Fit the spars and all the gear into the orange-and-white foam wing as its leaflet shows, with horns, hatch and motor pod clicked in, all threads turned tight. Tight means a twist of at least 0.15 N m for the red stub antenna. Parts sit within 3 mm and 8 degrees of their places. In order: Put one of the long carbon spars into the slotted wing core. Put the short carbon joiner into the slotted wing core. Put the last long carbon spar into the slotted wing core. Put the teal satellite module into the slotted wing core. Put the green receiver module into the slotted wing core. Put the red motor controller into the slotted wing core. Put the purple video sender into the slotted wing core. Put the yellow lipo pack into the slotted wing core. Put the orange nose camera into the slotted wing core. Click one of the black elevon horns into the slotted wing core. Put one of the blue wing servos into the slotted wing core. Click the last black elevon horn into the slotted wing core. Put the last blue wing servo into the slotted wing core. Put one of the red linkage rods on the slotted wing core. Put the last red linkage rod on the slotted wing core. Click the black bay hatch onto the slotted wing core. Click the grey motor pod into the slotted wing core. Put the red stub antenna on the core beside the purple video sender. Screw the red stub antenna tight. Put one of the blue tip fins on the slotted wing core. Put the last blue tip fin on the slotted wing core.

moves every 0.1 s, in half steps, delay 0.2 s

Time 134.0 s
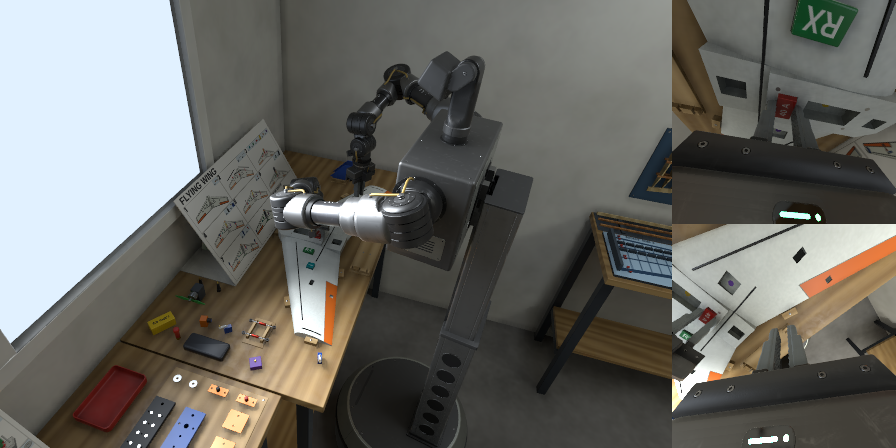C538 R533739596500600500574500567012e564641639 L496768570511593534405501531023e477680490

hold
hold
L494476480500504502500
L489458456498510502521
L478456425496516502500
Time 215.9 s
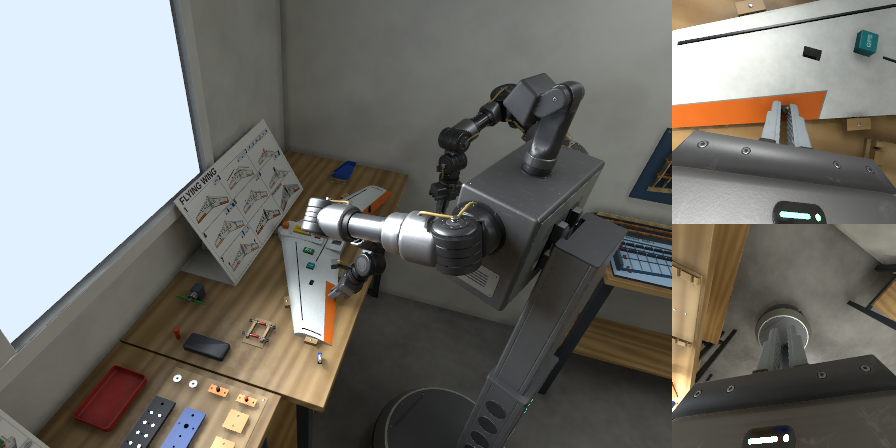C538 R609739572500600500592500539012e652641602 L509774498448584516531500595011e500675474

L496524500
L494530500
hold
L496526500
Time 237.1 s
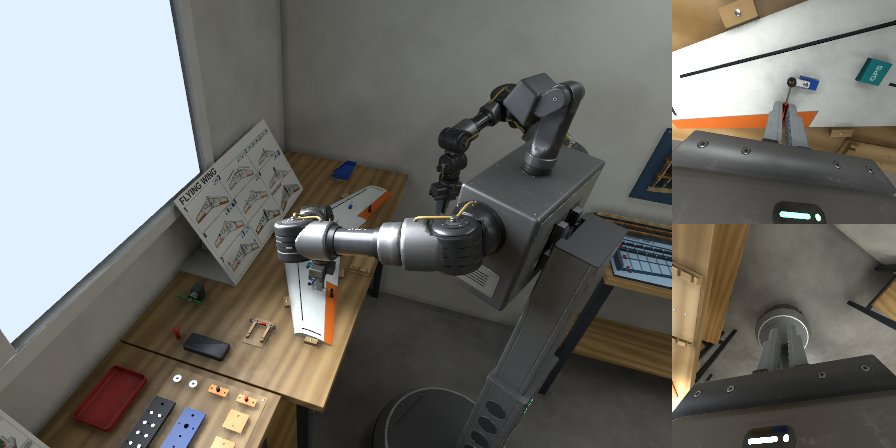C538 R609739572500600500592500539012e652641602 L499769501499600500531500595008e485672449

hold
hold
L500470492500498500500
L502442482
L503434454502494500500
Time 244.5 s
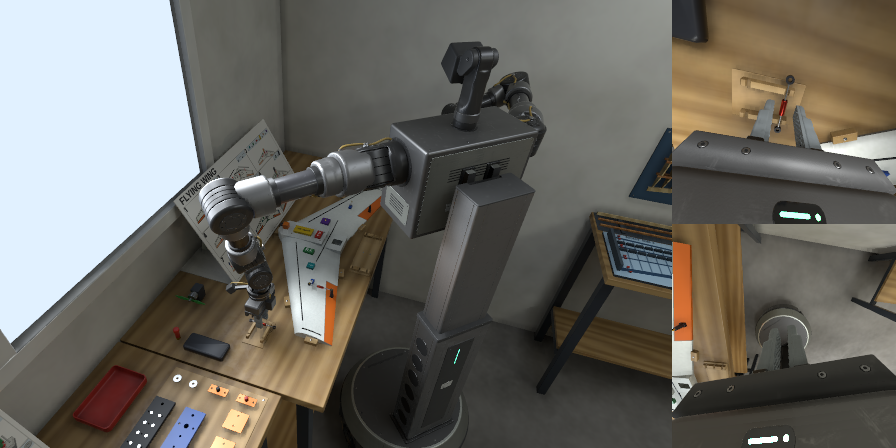C538 R619739622500600500600500505012e670641636 L455774466500600500531500595028e445646445

hold
L502500500500500500472
hold
hold
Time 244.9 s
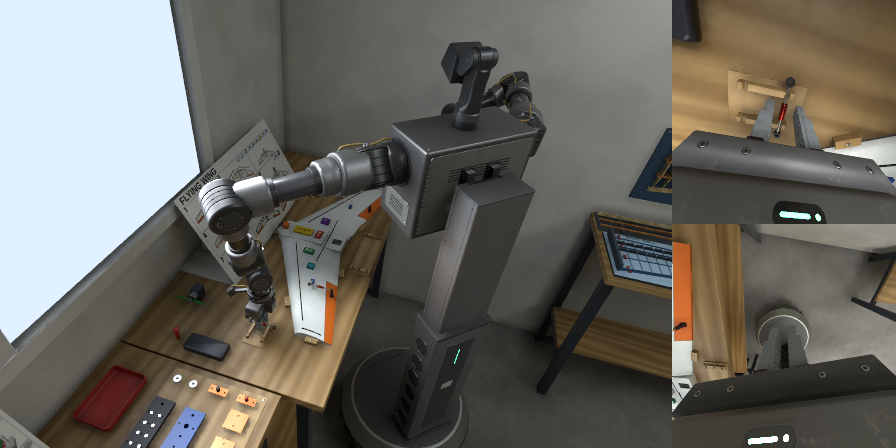C538 R619739622500600500600500505012e670641636 L455776466500600500531500595028e445647447

hold
hold
hold
hold
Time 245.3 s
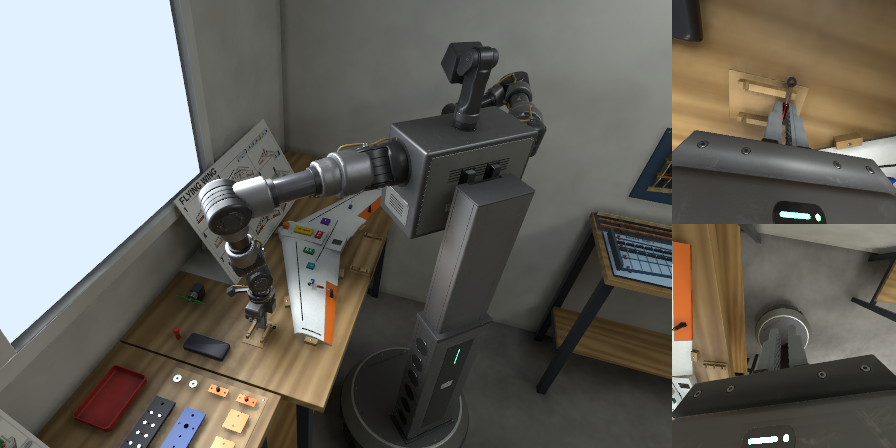C538 R619739622500600500600500505012e670641636 L455776466500600500530500595007e445647447

hold
L502466502
L504434508
L517422534
L534436567
L548456591
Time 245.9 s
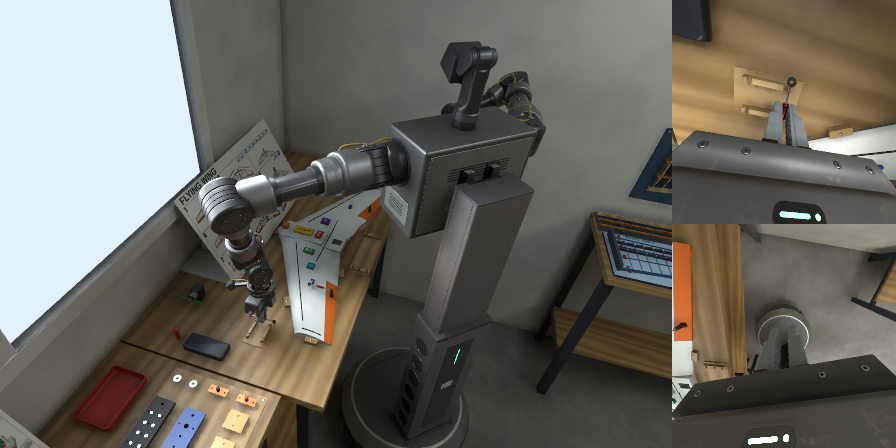C538 R618739622500600500600500505012e670641636 L456768467500600500530500595007e447643442

L550476603
L552490609500500498500e460556573
L552496607
L556498603
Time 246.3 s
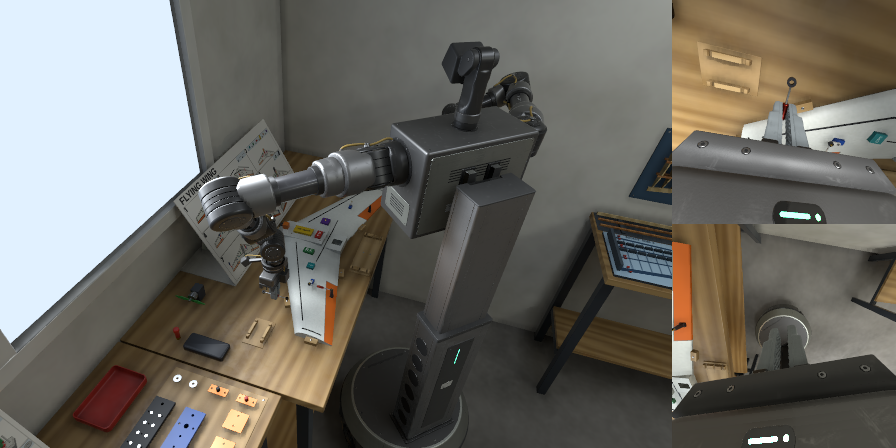C538 R619739622500600500600500505012e670641636 L465760485500600500531500595007e446644444

L556498605
L556500605
L556500607
L556500609e492548666
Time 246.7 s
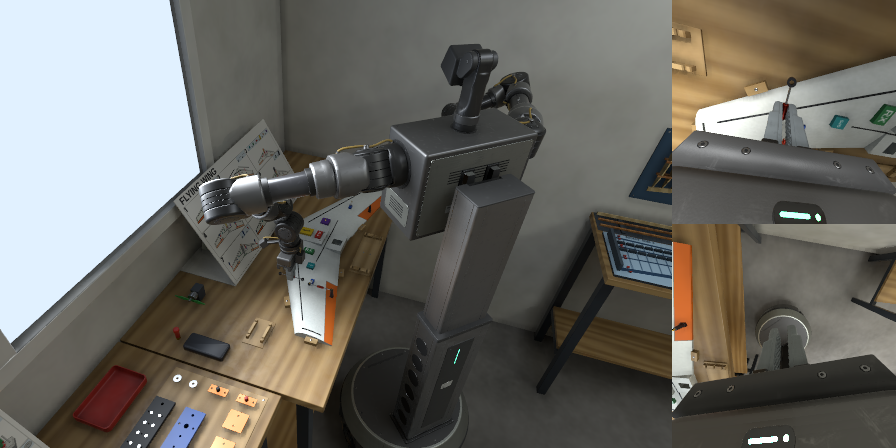C538 R619739622500600500600500505012e670642636 L476760505500600500531500595007e438657464

L556500607e504536668
L554500605e516526660
L556500603e529518653
L554500603e537504645
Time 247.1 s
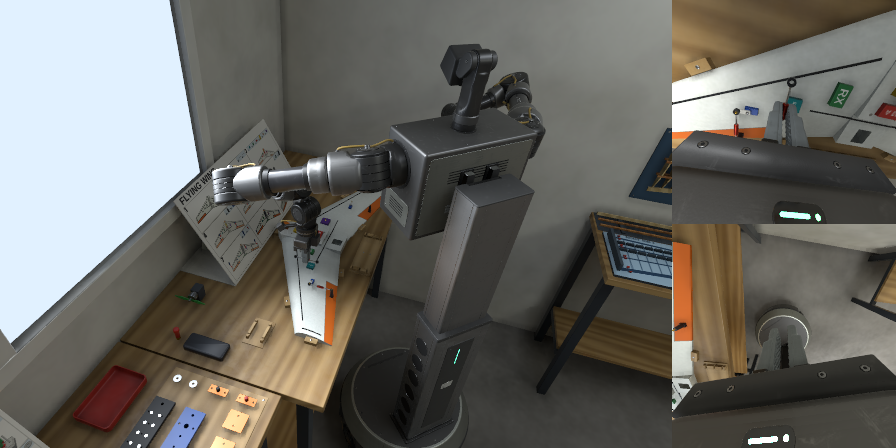C538 R618739622500600500600500505012e670642636 L487760527500600500531500595007e437667496

L554498603e545486643
L554500605e551484631
L554498605e555490613
L556498607e558496599
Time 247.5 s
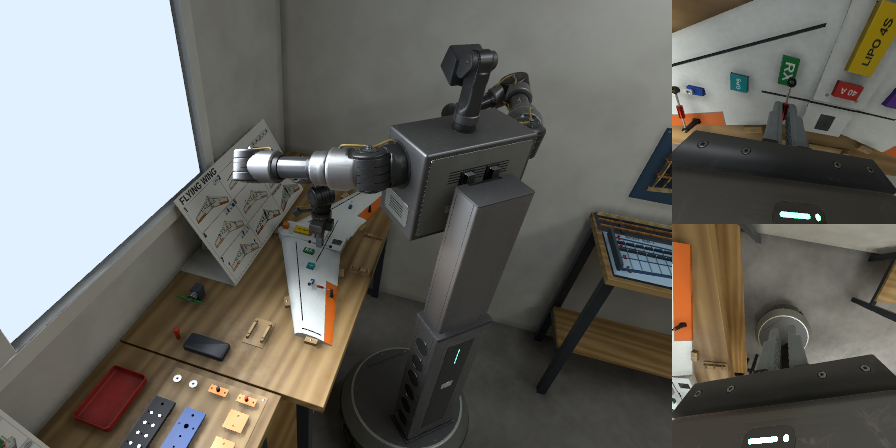C538 R619739622500600500600500505012e670642636 L498760547500600500531500595007e444668526

L556500605
L554500603
L554498605
L554498603
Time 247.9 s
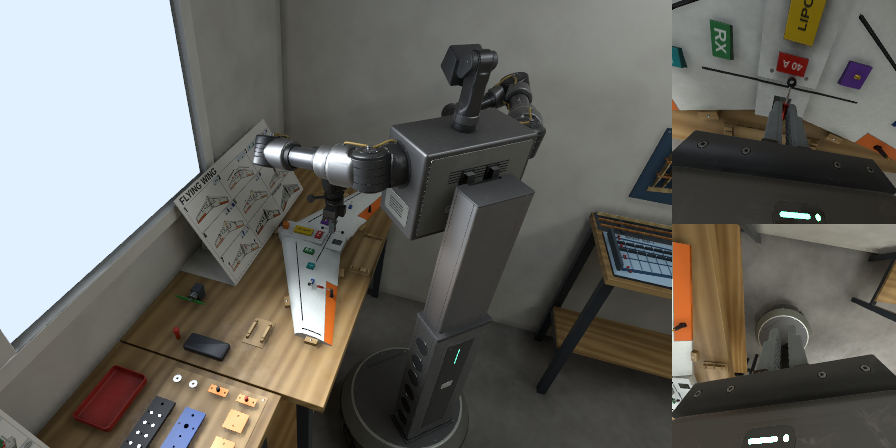C538 R619739622500600500600500505012e670642636 L510760568500600499530501595007e456667546

L554500603
L554500605
L554500605
L556502605
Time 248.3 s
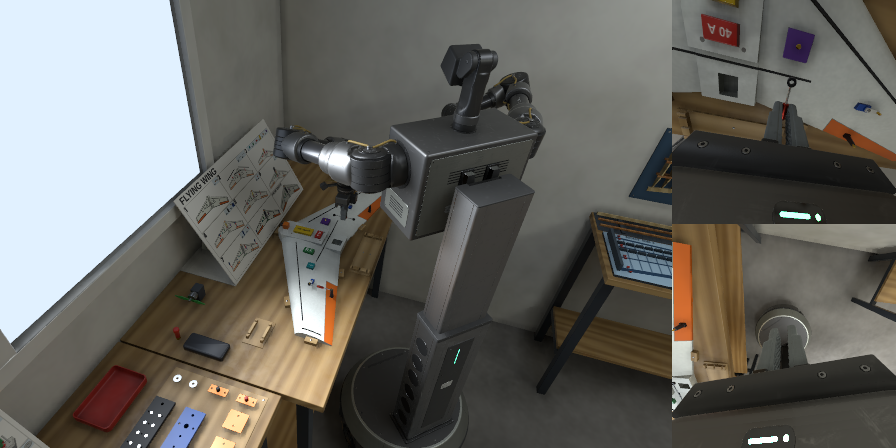C538 R619739622500600500600500505012e670642636 L519760586500600499531501595007e471667561

L554504601
L552508599
L546514591
L536522573
